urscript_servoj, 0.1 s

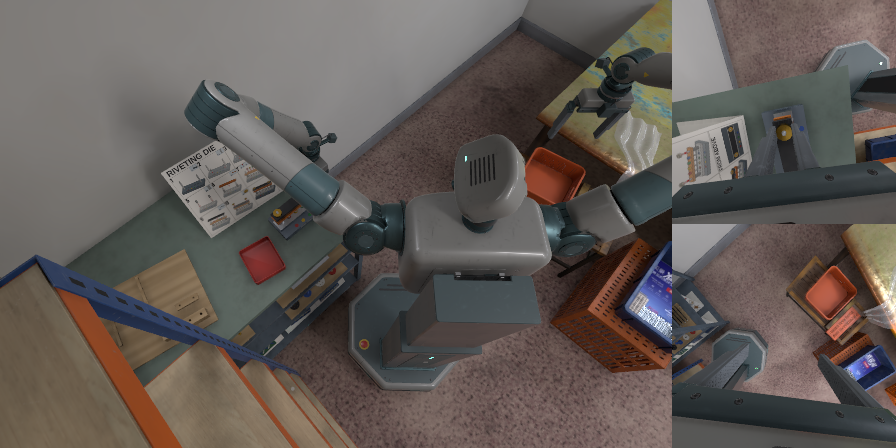R joints -13 137 4 121 -52 59 -153, 452 -415 313, 0 0 -100, 0 -100 0, 128. L joints -31 130 -3 137 88 -39 10, 382 405 125, 0 0 -100, -75 -66 0, 27. Torso joints 754. Base. Camera -296 279 1253, 42 4 -91, 3 -100 -3
servoj([-0.2208, 2.3964, 0.0683, 2.1097, -0.9084, 1.0261, -2.6665]) # right
rq_move(0) # right
servoj([-0.5437, 2.2737, -0.0504, 2.3850, 1.5381, -0.6733, 0.1666]) # left
rq_move(201) # left
set_torso([0.754])
set_base([0.000, 0.000, 0.0000])

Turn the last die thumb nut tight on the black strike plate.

servoj([-0.2203, 2.3966, 0.0683, 2.1105, -0.9083, 1.0259, -2.6659]) # right
servoj([-0.5407, 2.2796, -0.0587, 2.3842, 1.5437, -0.6668, -0.4507]) # left
rq_move(223) # left
set_base([0.000, 0.000, 0.0004])
